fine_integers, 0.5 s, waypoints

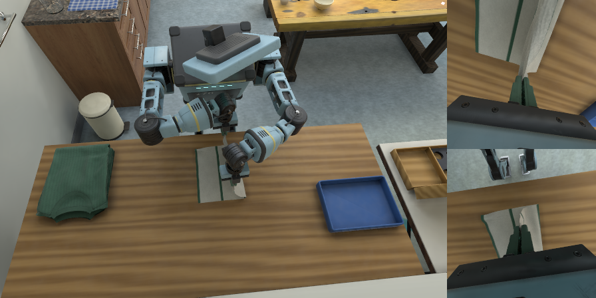R 327 23 149, 0 0 -100, -7 100 0, 3. L 581 33 147, 10 0 -100, -6 100 0, 3. Base. Camera 986 -65 1172, -49 6 -87, 12 99 1
32691,2299,14937,1059,-31365,-35,302,58057,3274,14666,-936,30405,-16,295,0,0,0

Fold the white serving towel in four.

32687,2395,14933,1060,-31362,-16,524,58072,3371,14662,-937,30402,-40,510,94,-977,0
